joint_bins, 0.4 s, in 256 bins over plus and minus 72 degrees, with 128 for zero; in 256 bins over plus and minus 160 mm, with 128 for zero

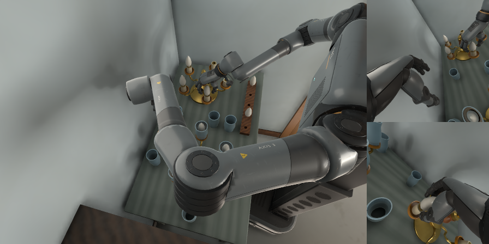R joints 19 50 -53 112 17 -55 48, 522 -134 173, 1 -2 -100, 94 33 0, 43, tips 16 17 123, 26 76 125, 6 76 124, -13 41 63. L joints 88 68 -94 102 102 -35 -4, 630 136 364, 0 0 -100, -62 78 0, 76, tips 16 0 124, 28 -93 125, 6 -93 125, -13 -40 67. Torso joints 849. Base. Camera 252 499 1018, 30 -42 -86, -89 -46 -8

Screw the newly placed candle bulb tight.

146 143 117 126 175 151 76 115 128 128 128 128 128 128 128 128 128 128 128 129 128 128 128 128 128 128 128 202 128 128 128 128 128 128 128 128 128 128 128 128 128 128 128 128
